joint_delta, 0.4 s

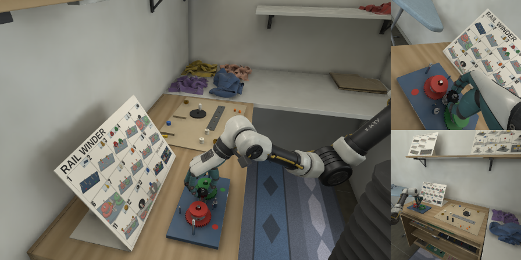R joints 25 9 97 9 -82 4, 560 -282 77, 1 2 -100, 100 -4 1, 29, tips 15 24 124, 24 68 125, 6 68 125, -10 43 56, -22 42 51. Torso joints 345. Base. Camera 695 239 642, -18 -82 -54, -98 21 0

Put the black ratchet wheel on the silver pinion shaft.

R483496471496545495485t501512497i499494498m500495499r500500500l501499500 B500500500
